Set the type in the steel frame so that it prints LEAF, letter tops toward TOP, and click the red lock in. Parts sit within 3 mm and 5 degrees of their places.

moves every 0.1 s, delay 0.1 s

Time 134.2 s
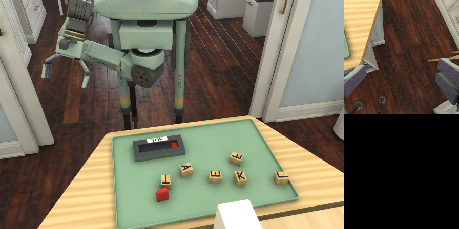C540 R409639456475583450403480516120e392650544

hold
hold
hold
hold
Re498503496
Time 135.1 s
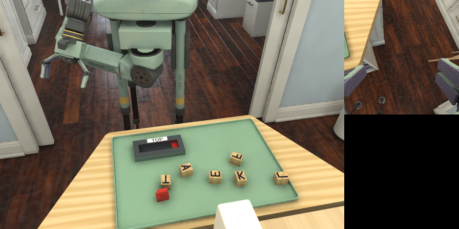C540 R409639456475583450403480516120e389653539

R521504493503502499460e497487486
R539507487505503498460e496474477
R554510482506504497460e500458469
R563511479506505497460
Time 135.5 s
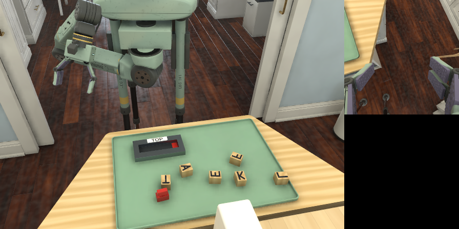C540 R421641452475585454403481518095e387649532

R565511479507505496460
R566511478507504495467e515446451
R567511478506504495500e516460431
R567511478506505495500e518477412
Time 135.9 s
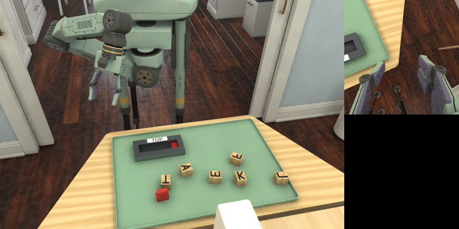C540 R447646443476591465404484523058e391625515

R567511477506505494500e527478416
R566511477506505494500e535476430
R566510479506505495500e541476439
R567511478506504494500e544490434
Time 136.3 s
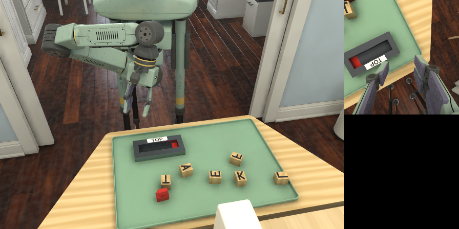C540 R475650434480595475405488529048e402614482

R567511477506504494500e546504430
R567511477505505494500e549512433
R566511478505505494500e551513443
R567511477505505493500e553510453
